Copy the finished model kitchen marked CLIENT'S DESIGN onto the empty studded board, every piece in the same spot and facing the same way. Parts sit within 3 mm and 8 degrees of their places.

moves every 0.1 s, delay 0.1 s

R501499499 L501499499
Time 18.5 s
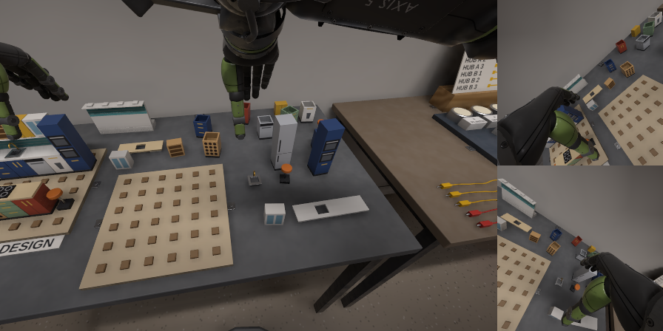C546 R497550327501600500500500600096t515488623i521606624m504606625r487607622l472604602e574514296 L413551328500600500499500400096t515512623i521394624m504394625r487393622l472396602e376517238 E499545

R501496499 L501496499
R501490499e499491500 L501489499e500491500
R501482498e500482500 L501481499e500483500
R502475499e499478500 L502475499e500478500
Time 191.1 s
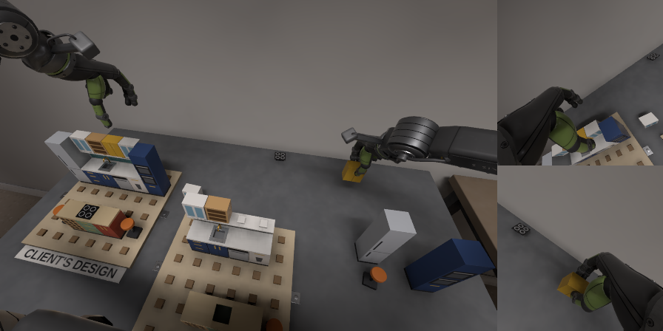C548 R575613347501600500521500598025t515527624i523567625m507567625r490543556l478542551e618541265 L429570355500600500477500403074t515498624i524409626m507409626r490460566l479461560e376551277 E512547

R455485474
R455485473
R456484474
R455484474
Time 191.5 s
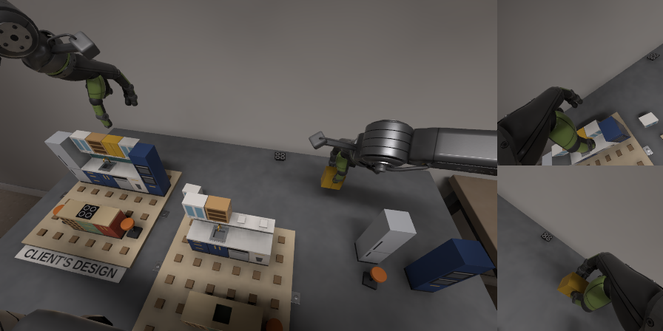C548 R555607336501600500521499598025t515527624i523567625m507567625r490543556l478542551e613537269 L429570355500600500477500403074t515498624i524409626m507409626r490460566l479461560e377551277 E512547

R455485474e475485519
R456485474e472484519
R456485474e469486519
R456485473
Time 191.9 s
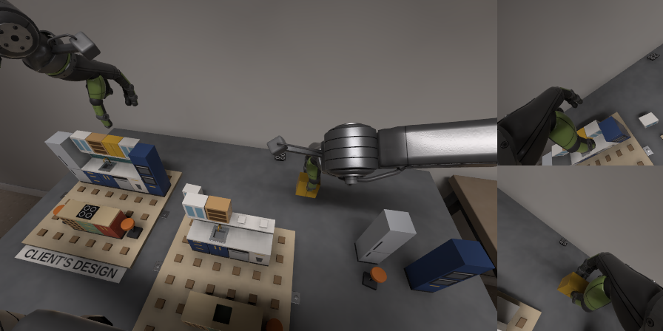C548 R535601325501600500521499598025t515527624i523567625m507567625r490543556l478542551e603531277 L429570355500600500477500403074t515498624i524409626m507409626r490460566l479461560e377551277 E512547

R456485473
R456486474
R456486474
R457489475
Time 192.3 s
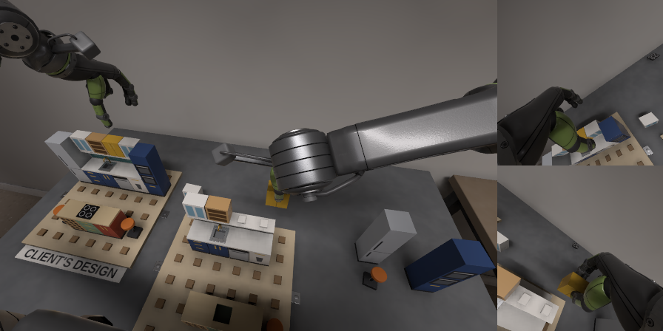C548 R515594314501600501521499598025t515527624i523567625m507567625r490543556l478542551e587525285 L430570355500600500477500403074t515498624i524409626m507409626r490460566l479461560e377551277 E512547

R461493477
R473502483
R485509489
R495508495
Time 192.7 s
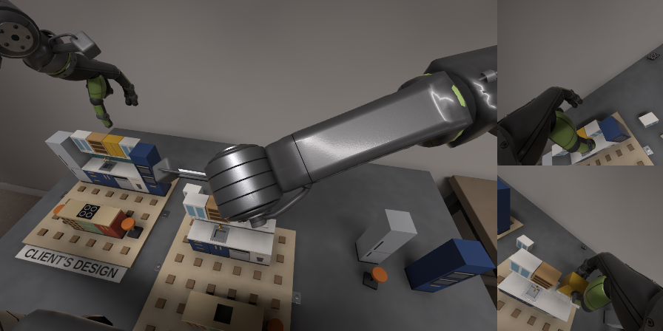C548 R501594306501600500521499598025t515527624i523567625m507567625r490543556l478542551e570523290 L430570355500600500477500403074t515498624i524409626m507409626r490460566l479461560e377551277 E512547

hold
hold
hold
hold
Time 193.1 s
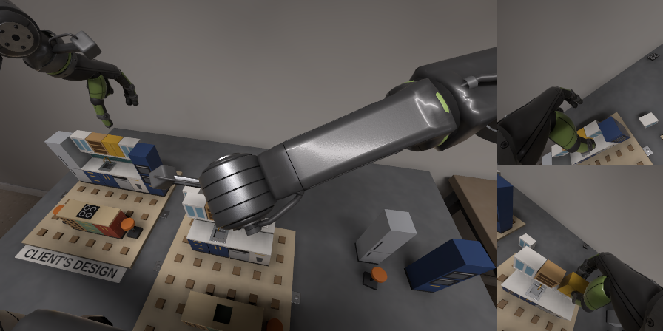C548 R499595305500600500521500598025t515527624i523567625m507567625r490543556l478542551e567524291 L430570355500600500477500403074t515498624i524409626m507409626r490460566l479461560e377551277 E512547

R499500499
R497501500t502515496i499493498m499492497
R496502500501499500500
R497503500501499499500
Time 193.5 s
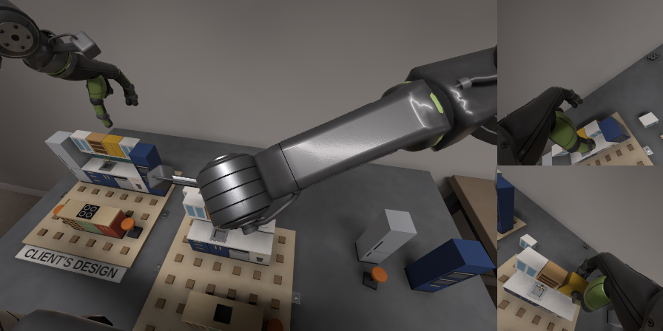C548 R498596306500600500521499598025t515527624i523567625m506567625r490543556l478542551e567524291 L430570355500600500477500403074t515498624i524409626m507409626r490460566l479461560e377551277 E512547

R499503499
R501503499
R501504499
R501504499e499509503
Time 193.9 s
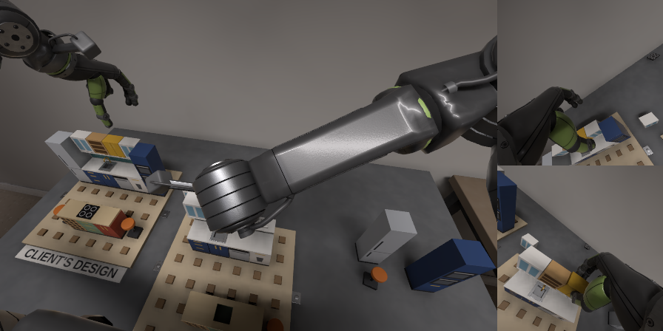C548 R498598306501600501521499598025t515527624i523567625m506567625r490543556l478542551e565525291 L430570355500600500477500403074t515498624i524409626m507409626r490460566l479461560e377551277 E512547

R501504499e500513504
R501503499e501512504
R501501499e501508503
Re499503501
